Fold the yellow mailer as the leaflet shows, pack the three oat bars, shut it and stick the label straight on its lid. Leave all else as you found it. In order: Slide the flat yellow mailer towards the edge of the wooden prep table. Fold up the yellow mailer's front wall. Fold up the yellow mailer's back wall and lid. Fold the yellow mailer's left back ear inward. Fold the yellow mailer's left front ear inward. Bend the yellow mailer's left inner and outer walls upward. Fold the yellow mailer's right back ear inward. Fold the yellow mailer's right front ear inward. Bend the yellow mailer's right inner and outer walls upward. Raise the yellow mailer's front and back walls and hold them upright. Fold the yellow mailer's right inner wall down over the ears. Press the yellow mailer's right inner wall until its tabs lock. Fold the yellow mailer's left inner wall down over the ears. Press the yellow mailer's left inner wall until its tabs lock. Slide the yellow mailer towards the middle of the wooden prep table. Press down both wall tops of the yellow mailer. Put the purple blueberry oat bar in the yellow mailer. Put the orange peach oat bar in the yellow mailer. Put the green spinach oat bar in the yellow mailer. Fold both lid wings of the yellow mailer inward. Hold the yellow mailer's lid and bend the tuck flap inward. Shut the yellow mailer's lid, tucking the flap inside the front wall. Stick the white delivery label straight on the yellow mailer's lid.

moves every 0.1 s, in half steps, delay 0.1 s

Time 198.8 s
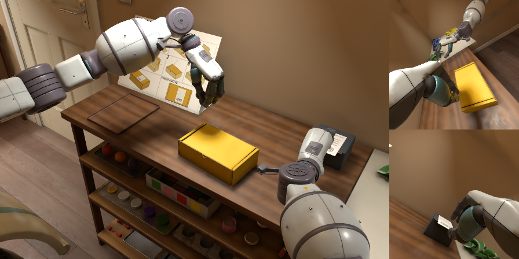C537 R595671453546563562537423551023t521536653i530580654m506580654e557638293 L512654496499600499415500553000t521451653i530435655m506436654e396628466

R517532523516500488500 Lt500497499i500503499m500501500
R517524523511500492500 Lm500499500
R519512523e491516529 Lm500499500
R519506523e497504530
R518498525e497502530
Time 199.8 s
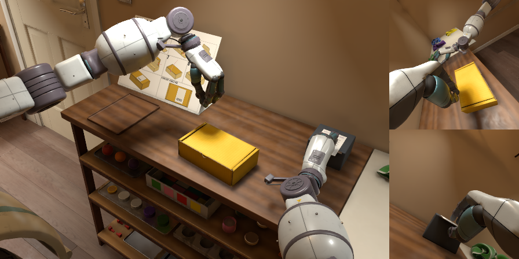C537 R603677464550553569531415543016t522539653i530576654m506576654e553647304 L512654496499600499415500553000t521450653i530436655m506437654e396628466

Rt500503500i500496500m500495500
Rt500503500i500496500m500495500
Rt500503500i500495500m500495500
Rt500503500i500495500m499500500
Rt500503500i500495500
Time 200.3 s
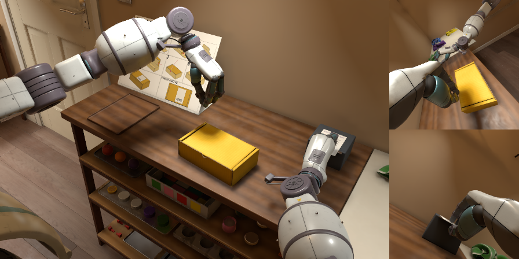C537 R603677464550553569531415543006t522543653i530570655m506570655e553647304 L512654496499600499415500553000t521450653i530436655m506437654e396628466

Rt499504500i500499500m500501499
R502502500
Rt500505500i500500499
Rt500502499i500496499m500499500
Rt500505498i500493498m500498499
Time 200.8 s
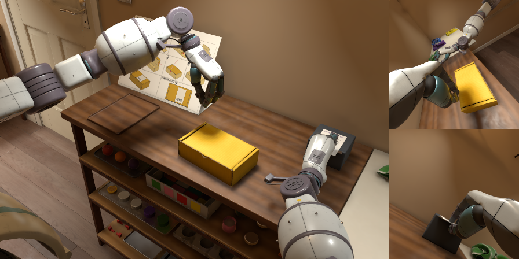C537 R603677464550553569531415543004t522546654i530570655m506571654e553647304 L512654496499600499415500553000t521450653i530436655m506437654e396628466

R502500500t500507497i500490497m500497499 Li500502499
R498496498t500509497
R495494493t500508498
R492490489t500506498i499492497m500498499 Li499503499
R487486482
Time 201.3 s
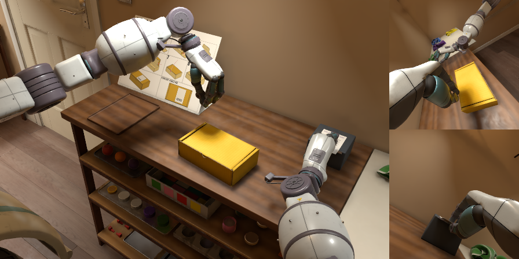C537 R603676464550553569531415543000t522549652i530568655m506569654e553647303 L512654496499600499415500553000t521450653i530435654m506437654e396628466

R482480475i499491497m500497499
R482478475i499493498
R481478477 Li500502499
R482476475t501504499i500497499e511478471
R480474472t501503500i500498500m500499500 Lt501498499
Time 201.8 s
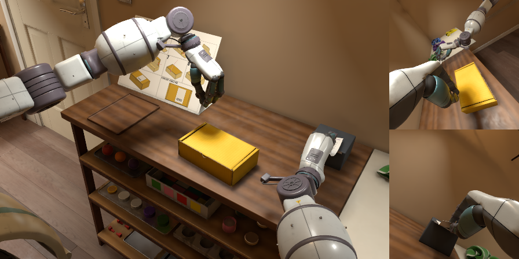C537 R598670457550553568531415543000t521549652i529564654m506568653e555643295 L512654496499600499415500553000t521450653i530435654m506437654e396628466

R478470470
R475466466i500498499
R473462465t501504499i500496499m500498500
R469462467e508474465
R460466471e507476471
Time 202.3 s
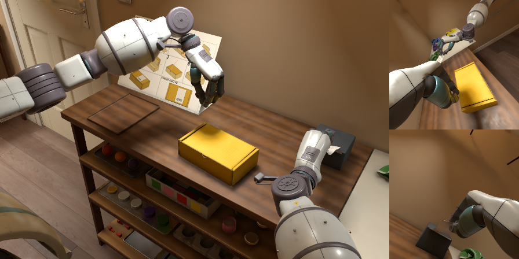C537 R590661448550553568531415543000t521549653i530565655m506568654e557637285 L512654496499600499415500553000t521450652i530435654m506437654e396628466

R446472483500502500500e505486485
R432480497t501505499e500500502
R419488511500504500500t501506498m500498499e497510518 Li500503500
R412492516t501505499e495516530
R410496518500504500500e494522536 Li500503499
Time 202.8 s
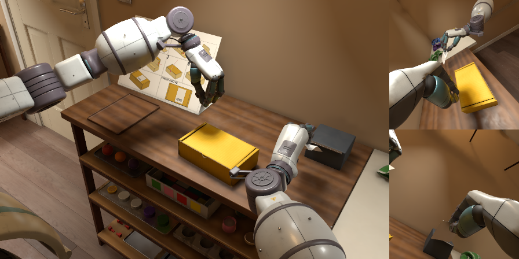C537 R572656448552553567532415542000t521549653i530564655m505567654e557637287 L512654496499600499415500553000t521450652i530435655m506437654e396628466

R412494518500504500500e494524539 Lt501497500
R412492518500504500500e491526543 Lt501497500
R412492518e490524547
R412494518500504500500e488528551
R416496521e485530554
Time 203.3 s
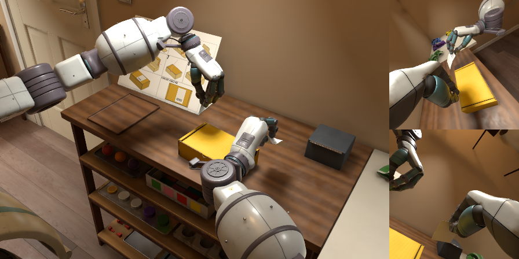C537 R548654452554553566534415541000t521549653i530564655m505567654e555644298 L512654496499600499415500553000t521450653i530435655m506437654e396628466

R423498526e481530558 Lt501498499
R430502531500502500500e480528560
R439506537
R447508542
R450510545e476524561
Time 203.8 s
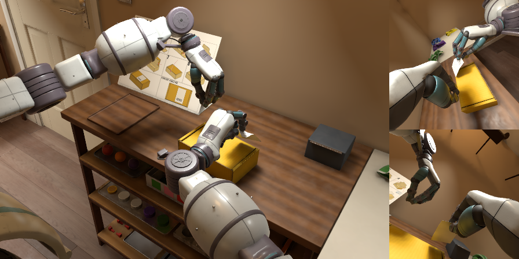C537 R530655461555553565535415540000t521549653i530564655m505567654e549652314 L512654496499600499415500553000t521450653i530435655m506437654e396628466

R457508540e479516553
R476506522
R493502507
hold
hold
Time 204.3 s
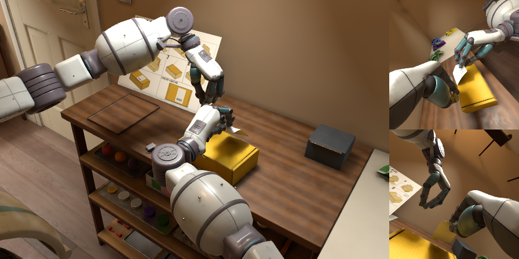C537 R524656467555553565535415540000t521549653i530564655m505567654e546655321 L512654496499600499415500553000t521450653i530435655m506437654e396628466

R498504500503504505500
R496508501507508509500
R495510503509510509500
R498508502509512509500
R496508501511512510500
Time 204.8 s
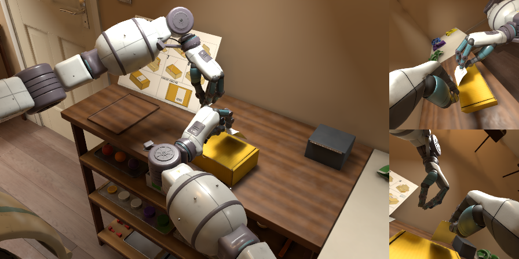C537 R524658467555553564543416533000t521549653i530564655m505567654e542659324 L512654496499600499415500553000t521450653i530435655m506437654e396628466

R496508501509510509500 Li500502499
R498506500505506507500
R498502500
hold
hold
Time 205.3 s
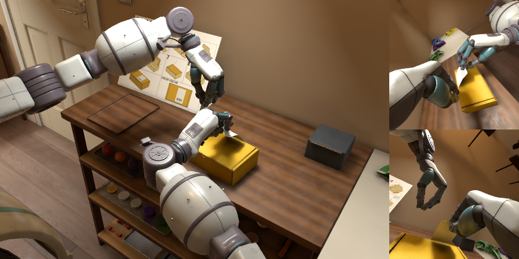C537 R523659467556553564549417527000t521549653i530564655m505567654e540663326 L512654496499600499415500553000t521450653i530435654m506437654e396628466

R504500499504498503500 L503506494
R507500495507496507500e508494485 L508512489
R509500493507496507500 L510514485
R507500493507496507500 L510512485
R505506495505496507500 L510514485
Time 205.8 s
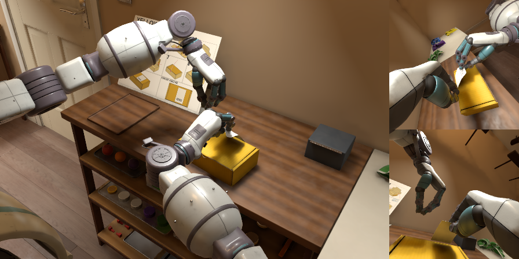C537 R524659466551553568552418524000t521549653i530564655m505567654e541662323 L514656493499600499415500553000t521450653i530435654m506437654e397630465

R502508498 L510514485500498500500
R500510498 L510514487
R498514498 L508514487
R497514495498498498500 L508514487
R493516493499496496500 L510514485
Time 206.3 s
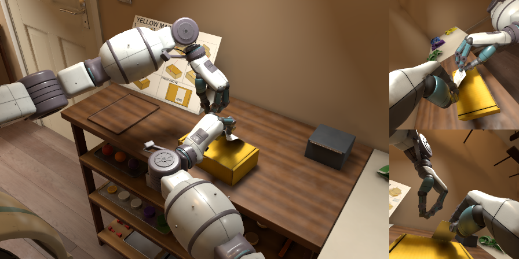C537 R524662465550553569553419524000t521549653i530564655m505567654e541663321 L516660490499600499415500552000t521450653i530435654m506437654e398632464

R491516491497494495500 L510514485
R491518491495494495500 L510514485
R493516491495492493500 L513514484i500503500
R493518491493490491500e513486482 L517516481
R493518491492490489500e515484484 L524518476i499503499
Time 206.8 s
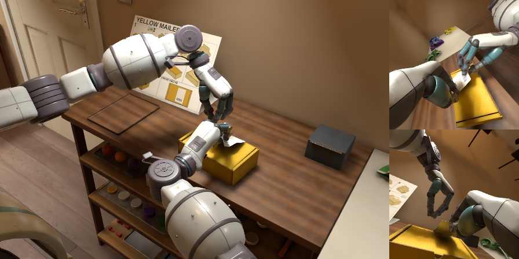C537 R522667463548553570546417531000t521549653i530564655m505567654e542662316 L520664485499600499415500552000t521450653i530435655m506437654e400635462

R493516491492490489500e513486484 L529520468
R495520491492490489500 L534524463
R497516493493490491500 L536524463
R495518495493490491500 L531524469i500502499e518506489
R497516495493490491500 L522524477
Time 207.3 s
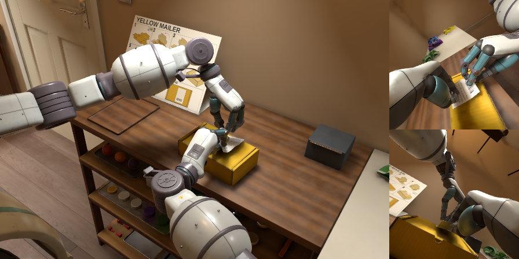C537 R520671461548553570534415541000t521549653i530564655m505567654e545659312 L528670476498600499415499552000t521450653i529435655m506437654e405638459

R499512496495494493500 L510524487
R498508498496496497500 L503526494
L500516500
hold
hold
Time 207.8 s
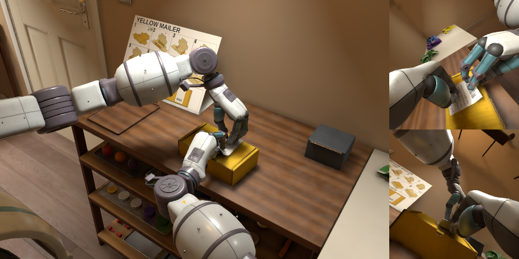C537 R520673461547553571529415544000t521549653i530565655m505566654e546658310 L530675474499600499415500552000t521450653i530435654m506437654e406640458

hold
R498502502500506500500t500507498i500495498m501498499
R495502503500510500500
R493500507500512500500t500508498i500494498
R495498507500512500500
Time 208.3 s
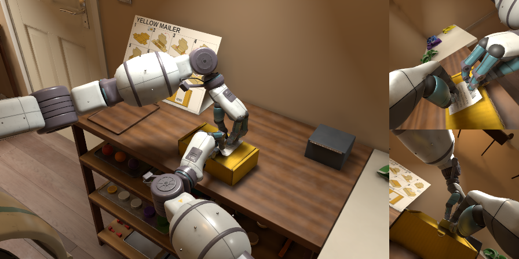C537 R520673461551553568532415542000t521549653i530565655m506566654e544661313 L530675474499600499415500552000t521450653i530435654m506437654e406640458

R495500505500514500500t500507498e487512530
R495500505500512498500 L500500500t500498500
R497500504500508498500
hold
R500500500
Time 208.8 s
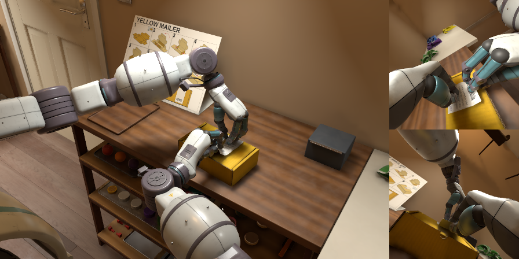C537 R519673462556553564535415539000t521549653i530565655m506566654e541663319 L530675475499600499415500552000t520450653i530435654m506437654e406640458

R500500500 Lt501499499
hold
R500500500498502500500
R500500500500504500500
R498500500500504500500
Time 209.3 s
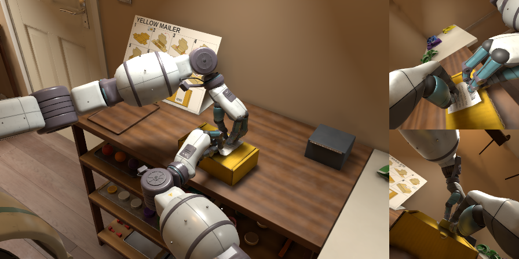C537 R519673462557553563536415539000t522549653i530565655m506566654e541664319 L530675474499600499415500552000t521451652i530435654m506437654e406640458

R498500500500504500500 Lt501498500
R500498500500504500500
R500500500
hold
hold
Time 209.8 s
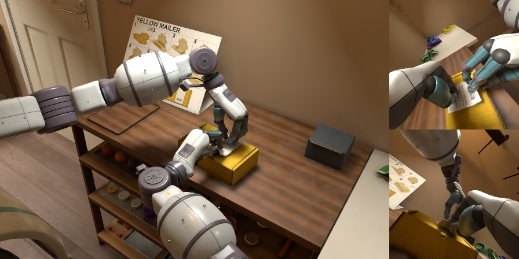C537 R519673462559553561537415538000t522549653i530565655m506566654e540665320 L530675474499600499415500552000t521450653i530435654m506437654e406640458

L500504500
L500508500
L500510500
L500512500
Rt501508498m500499500
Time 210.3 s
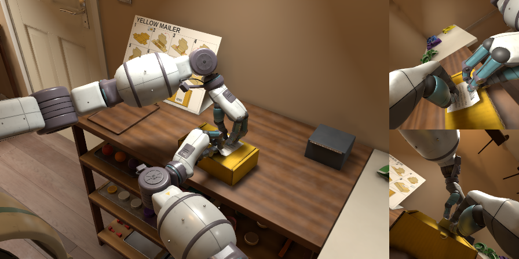C537 R519673462559553561537415538000t521548653i530565655m506566653e540665320 L530676474499600499415500552000t521451653i530436654m506437654e406641458

Rt501509497 Lt501496499i500503500m500501500
Rt501510496i499493497 Lt502490497i500506498m501502499
L500510502t502486495i500509496m501504498
Li500508496
Li499508497
